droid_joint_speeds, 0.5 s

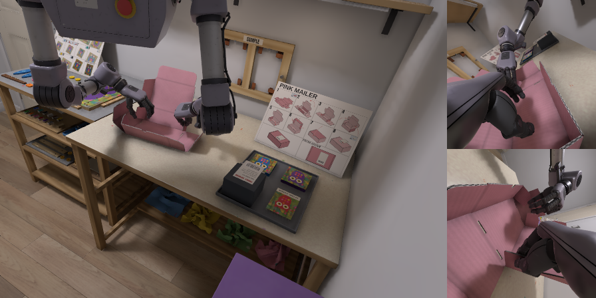R joints -30 11 97 -114 41 59, 302 -153 62, 52 -4 -85, 21 97 8, 0, tips 14 39 124, 21 50 126, 5 51 125, -12 43 56, -28 40 51. L joints -10 0 89 -130 87 78, 291 36 87, -1 -23 -97, 10 97 -23, 52, tips 15 -13 125, 24 -80 125, 5 -81 125, -11 -40 67, -27 -38 60. Torso joints 692. Base. Camera -766 -271 676, 82 -6 -56, 1 -99 12

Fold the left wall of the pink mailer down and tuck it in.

[0.00, 0.00, 0.00, 0.00, 0.00, 0.00, 1.00, 0.000, 0.000, 0.000, 0.000, 0.000, 0.000, 0.000, 0.000, 0.000, 0.000, 0.000, 0.000, 0.000, 0.000, 0.000, -0.35, 0.47, 0.29, 0.86, -0.48, 0.28, 0.45, 0.000, 0.000, 0.000, 0.000, 0.000, 0.000, 0.000, 0.003, -0.001, 0.000, 0.000, 0.000, 0.000, 0.000, 0.000, 0.000, 0.000, 0.000, 0.000]
